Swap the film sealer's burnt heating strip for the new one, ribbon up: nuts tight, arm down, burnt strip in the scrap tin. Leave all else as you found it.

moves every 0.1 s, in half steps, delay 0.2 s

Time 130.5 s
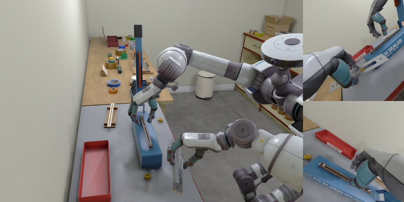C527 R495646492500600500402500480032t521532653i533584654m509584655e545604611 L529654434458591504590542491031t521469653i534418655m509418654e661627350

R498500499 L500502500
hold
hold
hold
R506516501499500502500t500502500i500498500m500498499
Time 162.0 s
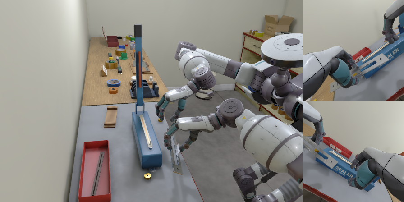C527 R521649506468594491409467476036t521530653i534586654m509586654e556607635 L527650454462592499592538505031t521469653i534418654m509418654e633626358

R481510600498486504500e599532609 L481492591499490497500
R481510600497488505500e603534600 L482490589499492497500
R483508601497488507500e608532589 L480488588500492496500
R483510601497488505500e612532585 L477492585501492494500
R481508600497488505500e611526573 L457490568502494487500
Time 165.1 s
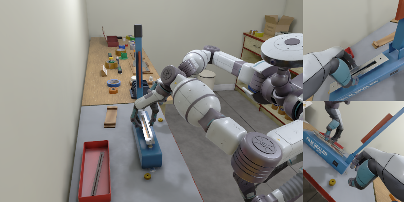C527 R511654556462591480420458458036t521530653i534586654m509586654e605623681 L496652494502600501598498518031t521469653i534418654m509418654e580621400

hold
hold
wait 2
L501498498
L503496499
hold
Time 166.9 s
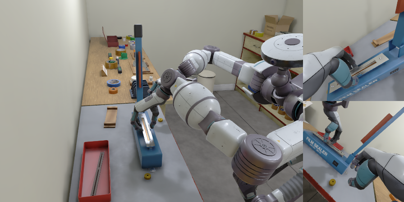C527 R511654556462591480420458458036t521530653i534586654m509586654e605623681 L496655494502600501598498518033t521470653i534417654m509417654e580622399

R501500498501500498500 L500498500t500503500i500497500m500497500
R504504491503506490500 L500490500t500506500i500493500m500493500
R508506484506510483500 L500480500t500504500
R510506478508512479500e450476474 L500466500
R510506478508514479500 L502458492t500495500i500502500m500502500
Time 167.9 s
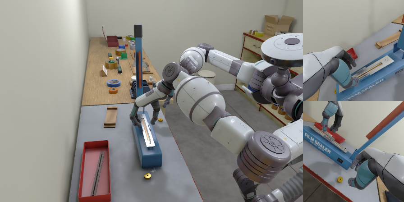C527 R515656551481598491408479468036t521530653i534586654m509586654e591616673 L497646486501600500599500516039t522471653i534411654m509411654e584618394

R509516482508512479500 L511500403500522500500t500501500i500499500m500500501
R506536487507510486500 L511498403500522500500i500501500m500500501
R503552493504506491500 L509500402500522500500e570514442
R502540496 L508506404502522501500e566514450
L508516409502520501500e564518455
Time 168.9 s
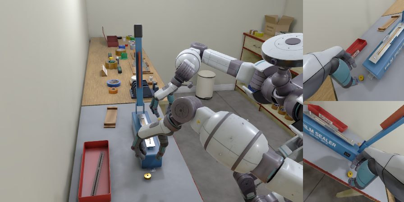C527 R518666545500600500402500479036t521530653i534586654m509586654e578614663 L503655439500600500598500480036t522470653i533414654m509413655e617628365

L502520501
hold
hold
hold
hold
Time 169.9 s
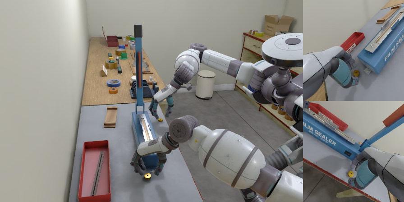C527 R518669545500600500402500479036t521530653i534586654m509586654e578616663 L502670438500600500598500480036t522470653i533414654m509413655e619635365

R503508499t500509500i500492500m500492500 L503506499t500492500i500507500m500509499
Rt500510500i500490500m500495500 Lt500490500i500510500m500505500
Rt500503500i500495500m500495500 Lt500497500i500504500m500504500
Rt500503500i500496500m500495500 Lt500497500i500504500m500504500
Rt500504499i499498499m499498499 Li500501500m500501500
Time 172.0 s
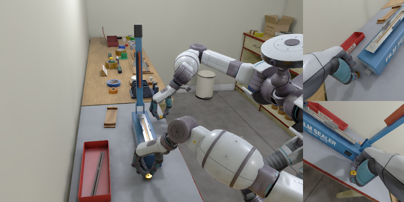C527 R517670545500600500402500479015t521540653i534575654m509576654e577616663 L501671439500600500598500480009t522456653i533426654m509426654e618635365

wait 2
Lt500504500i500496500m500496500
Lt500508500i500493500m500493500
Rt500510497 Lt500510500i500490500m500490500
Lt500509500i500492500m500492500
Lt500505500
hold
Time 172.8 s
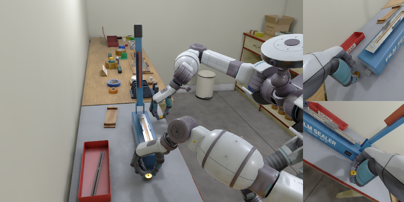C527 R517670545500600500402500479015t521540653i534575654m509576654e577616663 L501671439500600500598500480026t521465653i533419654m509419655e618635365

hold
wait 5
L503496499
L507490499
L510484498
L510480498
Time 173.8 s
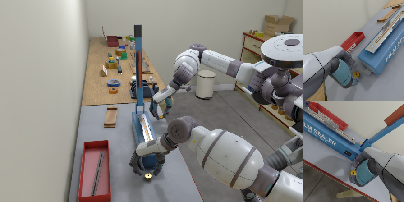C527 R517670545500600500402500479015t521540653i534575654m509577654e577616663 L501671438500600500598500480035t521470653i533414654m509414655e618635365

L506484501
L502492501
hold
hold
L500502500
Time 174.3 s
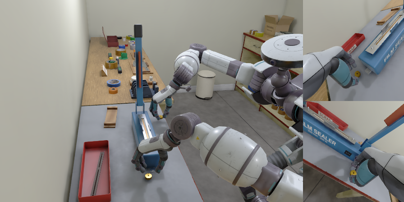C527 R517670545500600500402500479015t521540653i534575654m509577654e577616663 L503667438500600500598500480035t521470653i533414654m509414655e619634364

L496518500
L491536500
L493540501
L497530501t500498500i500501500m500502500
L500518500t500494500i500505500m500505500
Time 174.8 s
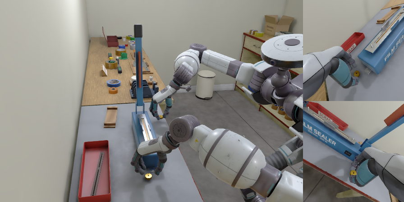C527 R517670545500600500402500479015t521540653i534575654m509577654e577616663 L502671438500600500598500480035t521470653i533414654m509414655e619636365

L500510500t500491500i500508500m500508500
L500504500t500494500i500510500m500505500
Lt500496500i500505500m500505500
Lt500497500i500504500m500505500
Lt500498499i500501499m500501499
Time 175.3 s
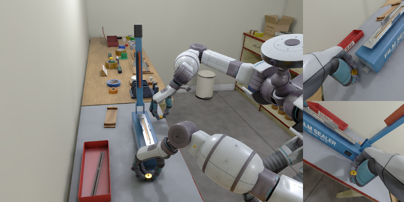C527 R517670545500600500402500479015t521540653i534575654m509577654e577616663 L502675438500600500598500480020t521462653i533422655m509421655e619638365

L500496500t501494498i500503499m500501499
L500490500t501490497i499505498m500503498
L500478500t501490497
L500474500t501490497i499507498m500505498e498482499
L500482500
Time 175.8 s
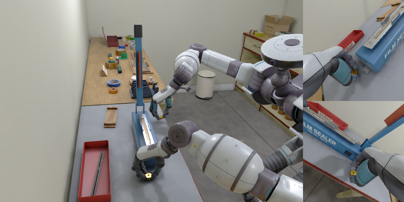C527 R517670545500600500402500479015t521540653i534575654m509577654e577616663 L502675438500600500598500480016t522460653i534424654m509423654e619638365

hold
Lt501490497
Lt501489497
R500494500 L500494500
R502462501 L501462498t501488497i498507498m499505498
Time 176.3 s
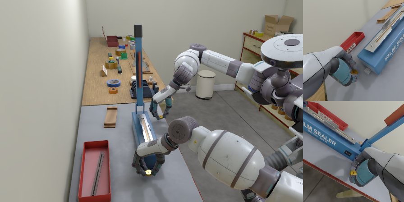C527 R517670545500600500402500479015t521540653i534575654m509577654e577616663 L502671438500600500598500480015t521460652i534424654m509424654e619635365

R503428499 L501430498t502488497
R503412488t502511497e494460488 L503412499t502487497i498508498
R500416473t502510497m500496499 L503414504t502487496i499508498m500505498
R492434447 L501428525t502486496i499509497m500506498
R483456430t501510497 L497450552
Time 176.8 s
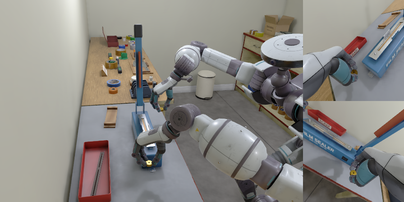C527 R517658544500600500402500479015t521540653i534575654m509577654e577611662 L502659438500600500598500480015t521459653i533424654m509424654e618631365

R466472426e445470434 L496476573e458480527
R449482436e451476437 L496496582e458486529
R432492457i499494498m500495498e461488448 L498504588
R419500475t501512497i498493498m500494498e471500464 L498502583
R413506487t501513496i498492498m500493497e475504468 L499504553
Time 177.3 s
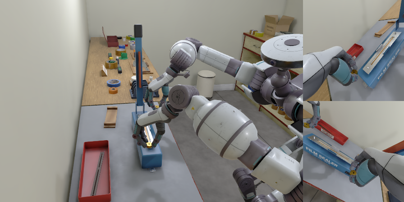C527 R509646526501600500402501479015t521541653i534575654m509577654e565603646 L501648454500600500598500480014t521459653i534425654m509425654e609625371

R418508492t501514496 L499502520
R447504495
hold
Rt501512497i499493498m500495498 L503498499
Rt501509497i499495498m500496498
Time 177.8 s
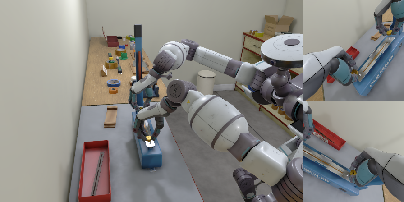C527 R491647523501600500402501479014t521541653i533575655m509576654e558603637 L501648463500600500598500480014t521459653i534425654m509425654e602624376

hold
hold
Rm500496499 L499502497
hold
hold
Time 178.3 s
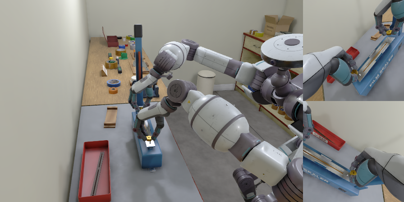C527 R491647523500600500402500479015t521540652i533575654m509577654e558604638 L501648463500600500598500480014t521459653i534425654m509425654e602624376

hold
R504504491 L506504512
R509510482 L511506519
R508512484 L508508515
R503510495 L502508505
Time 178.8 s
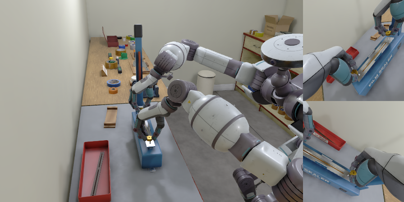C527 R492647522500600500402500479015t521540652i533575654m509577654e558604637 L502649465500600500598500480014t521459653i534425654m509425654e602625376

R500508500 L500508500
R500508500 L500508500
R500510500 L500510500
R500510500 L500512500
R500506500
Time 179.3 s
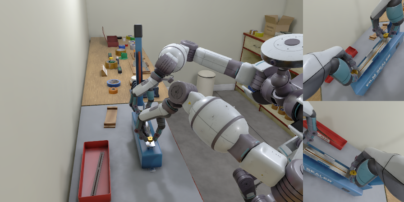C527 R492650521500600500402500479015t521540652i533575654m509577654e557605636 L502651466500600500598500480014t521460653i534425654m509425654e602626376

R500502500
hold
hold
hold
hold
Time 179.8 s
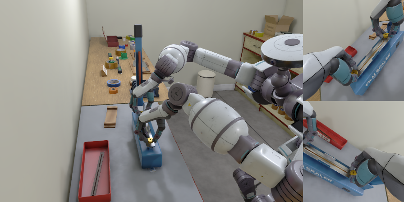C527 R492651521500600500402500479015t521541652i533575654m509577654e557606636 L503652466500600500598500480014t521460653i534425654m509425654e602627376

L500498500
R502498501
hold
hold
Rm500494498
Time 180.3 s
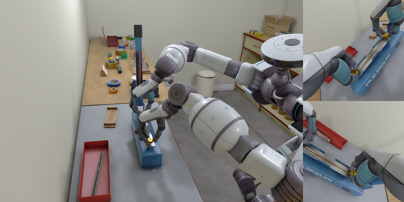C527 R492651521500600500402500479015t521541652i533576654m509577654e557605636 L502652466500600500598500480014t521460653i534425654m509425654e602627376

R501500498
R501504498 L499502502
R500506500t500509498m500495498 L500506500
R502506501 L500508500
R502506501500506500500t500507498i499496499m500496498 L500506500500506500500t502489497i499507498m500503499
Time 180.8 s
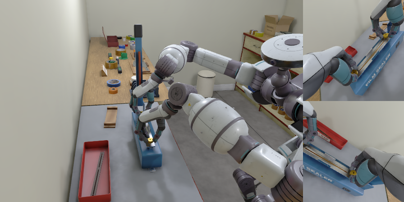C527 R492651520500600500402500479015t521541652i533576654m509577654e557606636 L502653466500600500598500480014t521460653i534425654m509425654e602627376

R500504500500534500500t500502499i500498499m500498499e482510474 L500504500500534500500t501496499i499502499m500501499e511496490
R501504498501566498500t500499500i500501500m500500501 L498504499500566500500t500501500i500499500m500499500
R499504497503566499500m500501500 L499502497502566501500
R499502497502536501500t500499500 L498502499502536501500t500501500m500499500e504506497
Rt501499500i500501500m500501499 Lt499501500i500499500
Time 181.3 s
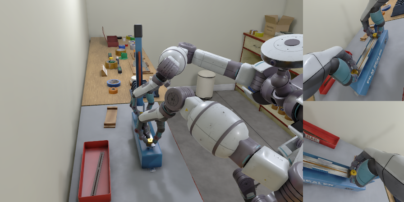C527 R492652520500600499400500504017t521540652i534577654m509578655e554607631 L503653466500600499590500457016t522460653i534424654m509424654e604627374

Rt501497500i500503500m500502500 L501500503t499503500i500497500m500497500
Rt501493500i500508500m500507500 Lt500507500i499492500m500492500
Rt500492500i499510500 Lt500508500i500492500m500490500
R489498495503494499500i500506500 L487500498500494500500t500505500m500493501
R470498488500480500500 L464502496500480500500t500502500i500498500
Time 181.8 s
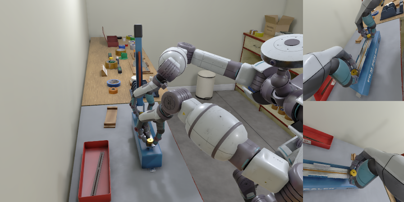C527 R492652520500600499402500519025t521535653i534581654m509582655e552606627 L503654466500600500582500443025t521465653i534419654m509420654e604628374

R456500481500470500500i500499500 L448504497500470500500
R454502485500466500500t500500501i500499500 L449504500500466500500m500501500
R460500492499464502500 L459500507500464500500
R465500508497464501500t498507500e509512522 L471500519500464500500t503495500
R476502526497470501500t496507499e518508533 L490498531497470501500e480484519
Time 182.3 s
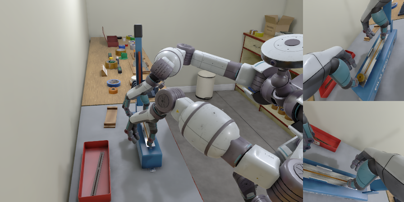C527 R484652516500600501400500497042t524524654i534586654m509586655e551608626 L493654465500600501593500463039t519474653i534414654m509413655e599627378

R494502541t493506499 L511500536497482501500t504498500e487486514
R513502542499494502500t490501499 L527498531e499492502
R533502529t492496500 L540502514t505504501e512500488
R540500504500498500500t495493500 L539500492t503506501
R537500482t499492501 L530500470t501508501
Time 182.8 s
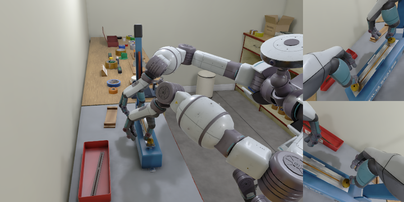C527 R482652523500600500402500480028t520538652i534586654m509586655e554610633 L493654472500600500598500480029t522464652i534414654m509414655e595624382

R523500466t501494501 L512502457t497509501
R503500457t504496501 L488504456t493508501
R481500462t507499501 L468504465t489504501
R463502476t508504500 L457504484t488495500
R456504499t506509499e496498485 L460504510t491488499e477494520
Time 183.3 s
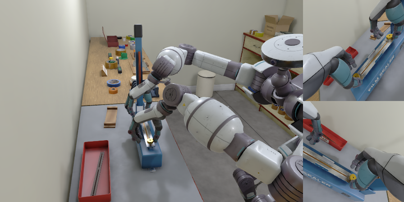C527 R488652517500600500402500480043t515522653i534586654m509586655e554610633 L497653465500600500598500480047t529482654i534414654m509414655e600625378

R462504524t502511499e504498506 L473502534t497488498e476492522
R479498539t498510499 L495498542t500491499
R501498545t493506499 L519498538t504495499
R520500536t491499500 L535498523t505499500
R537502520t492494501 L542500505t506504501
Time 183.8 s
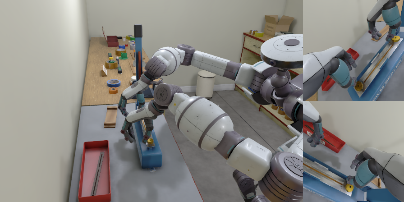C527 R480652519500600500402500480029t528536652i534586654m509586655e552609630 L490654469500600500598500480031t515466652i534414654m509414655e595624382

R541502497t495490502 L535500481t505509502
R533500473t499489502 L523502462t502514503
R515498459t501491501e487488476 L505502453t496516503
R493500455t505494501 L481506456t490518503
R473500465t507500501 L465508466t486520503
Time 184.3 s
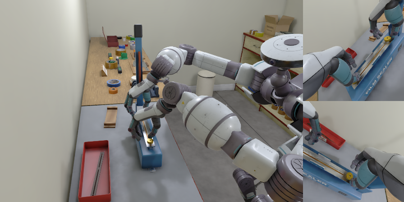C527 R488652521500600500402500480037t515529653i534586654m509586655e555611636 L497653469499600500598501480024t533459651i534414654m509414655e598625379

R459504483t508506500 L459514483t479517502e485498513
R455504505t505511499 L464514501t475511501
R464504525t500516498 L480516515t473503500
R482502538t494517498 L498516519t471495499
R502502543t491516498 L517516515t475490499
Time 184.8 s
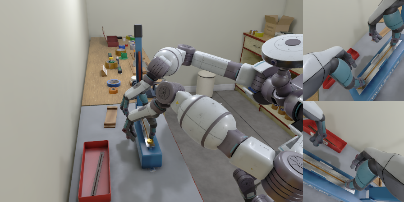C527 R482652516500600500402500480045t530520654i534586654m509586655e552610629 L492652468501600501598499482051t537485654i534414654m509414655e596624381

R516504536t484516498e522500537 L528516502t474486497
R525504521t479512498e517494526 L530516483t478487497
R530504508t475506499e512492517 L528514469t481490497
R530504503t473499500e507500512 L525514461
R523508502t472495500e505504509 L517516468t492493498
